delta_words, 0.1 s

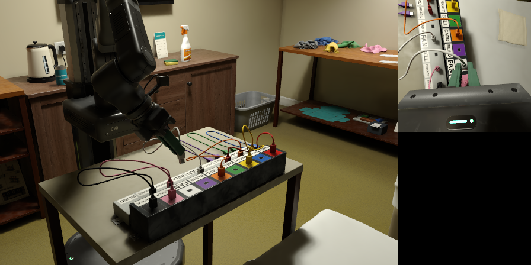R -54 381 824, 58 80 15, 58 -28 -77, 12. Base. Camera 566, 0 38 93, 100 0 0

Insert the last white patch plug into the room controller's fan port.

R right 21 down 29 near 5 tipaway 11 ccw 4 tipleft 5 close 12 B500500500
